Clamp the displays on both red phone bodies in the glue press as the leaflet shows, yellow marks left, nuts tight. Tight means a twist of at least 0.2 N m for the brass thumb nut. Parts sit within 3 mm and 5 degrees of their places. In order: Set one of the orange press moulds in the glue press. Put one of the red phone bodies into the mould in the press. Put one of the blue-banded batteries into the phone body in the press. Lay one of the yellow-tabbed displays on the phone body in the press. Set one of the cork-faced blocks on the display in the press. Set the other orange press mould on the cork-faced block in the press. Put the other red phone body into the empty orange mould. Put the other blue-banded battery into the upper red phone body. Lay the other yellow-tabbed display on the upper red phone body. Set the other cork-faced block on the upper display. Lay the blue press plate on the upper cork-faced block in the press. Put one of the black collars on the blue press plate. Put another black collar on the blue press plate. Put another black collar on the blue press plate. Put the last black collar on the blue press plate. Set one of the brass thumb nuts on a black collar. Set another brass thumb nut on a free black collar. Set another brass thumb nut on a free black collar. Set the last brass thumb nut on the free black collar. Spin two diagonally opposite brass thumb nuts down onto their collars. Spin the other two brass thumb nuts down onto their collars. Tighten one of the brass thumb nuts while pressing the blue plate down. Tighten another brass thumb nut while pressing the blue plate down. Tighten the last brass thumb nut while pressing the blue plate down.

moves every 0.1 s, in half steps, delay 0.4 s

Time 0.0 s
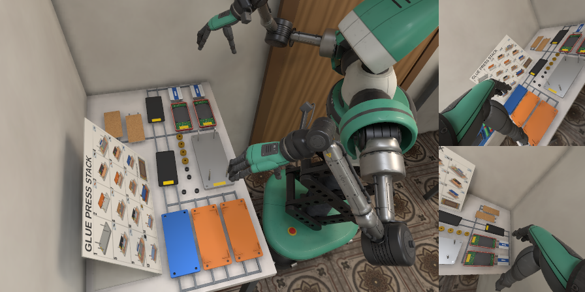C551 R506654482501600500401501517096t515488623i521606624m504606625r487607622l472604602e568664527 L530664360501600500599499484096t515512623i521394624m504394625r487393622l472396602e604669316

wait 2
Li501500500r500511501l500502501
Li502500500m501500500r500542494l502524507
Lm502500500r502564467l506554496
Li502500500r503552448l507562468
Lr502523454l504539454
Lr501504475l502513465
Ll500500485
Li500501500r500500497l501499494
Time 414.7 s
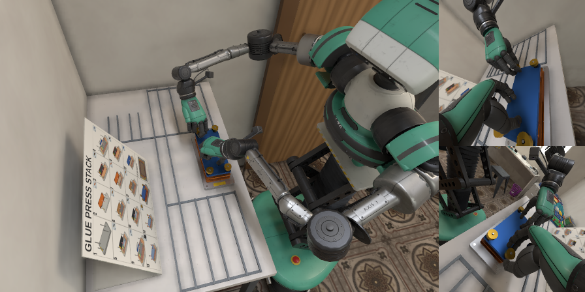C551 R492717444501600499546499411022t515528624i524565625m506564625r490540566l478539560e547664505 L505718412493600507574510434037t515479624i524427625m506427626r490460566l479461559e567661318

R500500498500510500500t504532485i498485494m500485493r500500497l501500497 L500518500
R500500498500522500500
R500500498500528500500i497486495r500500497
R500500498500530500500r500500497l500500498e517490526
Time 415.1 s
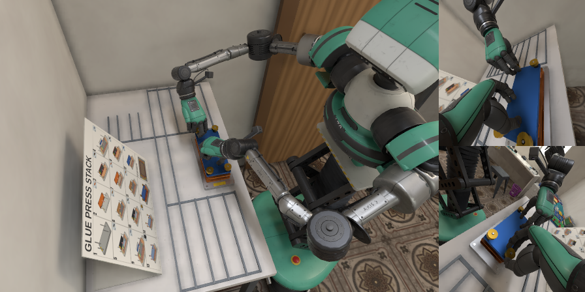C551 R492717444502600499546499411017t515531624i524563624m506563624r490540563l479539557e547664505 L505718412493600506574510434037t515480624i524427625m506427626r490460566l479461559e567661318

R500500498500522500500 Lt502498500
hold
Rt509533485m498484493r500501498l500501498
Lt502498501
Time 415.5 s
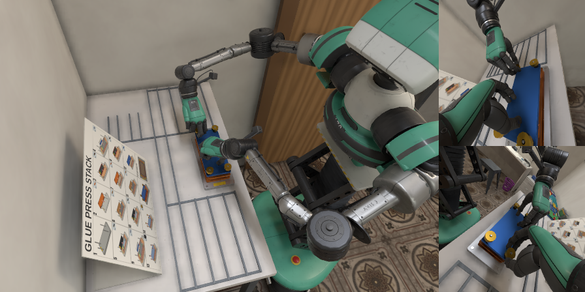C551 R492717444501600500532499405016t513531623i524562624m507563624r490540560l479539555e550664508 L505718412493600506574510434038t515480624i524427625m506427626r490460566l479461559e566661318

hold
R498500498498512500500t510533485r499501499l500501499 Lt502497501
R498500498498526500500
R498500498500524500500 L500520500
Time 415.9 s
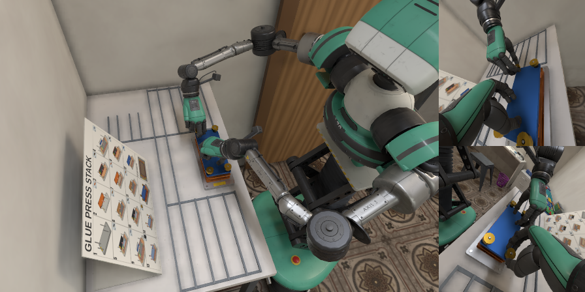C551 R492717444501600500525499403016t511531623i524562624m507563624r490540558l479540552e551662510 L505718412493600506574510434038t515480624i524427625m506427626r490460566l479461559e566661318

R498500498500512498500t512532485r500502499l500501500
hold
R498500498500502500500 L500518500
hold
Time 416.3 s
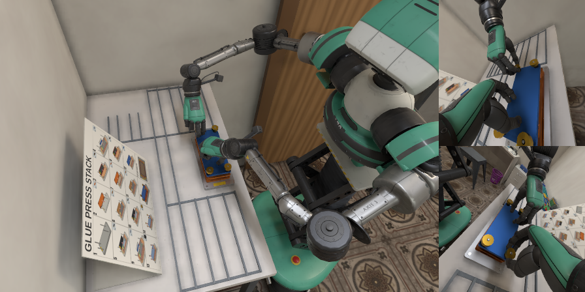C551 R492717444501600499515499401016t510531623i524561624m506563624r490541557l478541551e553662512 L505718412493600506574510434037t515479625i524427625m506427626r490460566l479461559e566661318

Rt514532486i498488496m499485493
hold
R498500498500508500500 Lt502497499
R500500498500516500500t514531486m500486493
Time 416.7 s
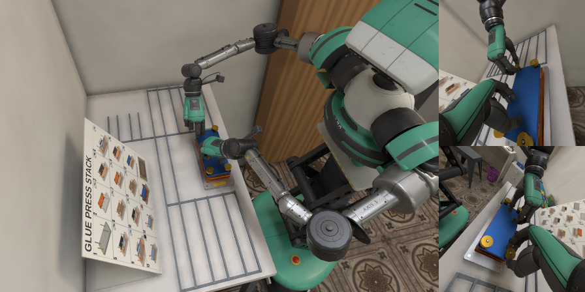C551 R492717444501600499512499401016t510531623i524561624m506563624r490543556l478542551e553662513 L505718412493600506574509434037t515479625i524427625m506427626r490460566l479461559e566661318

R500500498500514500500
Rt513530487i497489496 L500518500
Rt503528488m500485493
hold
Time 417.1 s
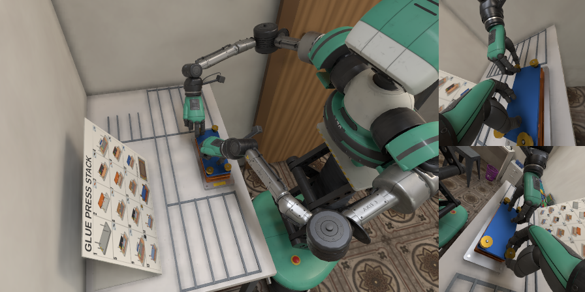C551 R492717444501600499509499400016t511531623i524561624m505563624r490543556l478542551e554662513 L505718412493600506574509434037t515480624i524427625m506427626r490460566l479461559e566661318

Rt501529487 L500518500
R496500497500512500500 Lt502497501
R496500497500532500500
R496500497498546500500t500529487
